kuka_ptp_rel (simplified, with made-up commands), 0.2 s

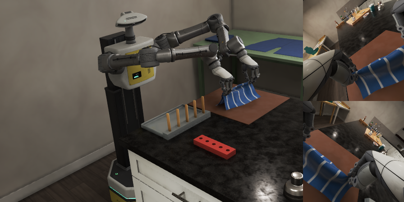R joints 103 22 -84 60 -107 71 -114, 736 101 1011, 1 -1 -100, 100 -3 1, 0, tips 16 35 134, 25 49 134, 7 51 135, -11 52 132. L joints 96 72 -99 104 69 -49 63, 742 305 1011, 2 -1 -100, -100 3 -2, 2, tips 18 -44 133, 24 -61 135, 6 -63 135, -12 -58 131. Torso joints 656. Base. Camera 1855 -1336 1791, -71 57 -40, 66 74 -11

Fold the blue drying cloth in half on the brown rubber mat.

R: PTP_REL {A1 0.25, A2 0.16, A3 0.16, A4 0.01, A5 0.22, A6 0.24, A7 -0.21}
L: PTP_REL {A1 0.26, A2 0.04, A3 0.19, A4 -0.06, A5 0.46, A6 -0.30, A7 -0.33}
L: GRIP(0.2)
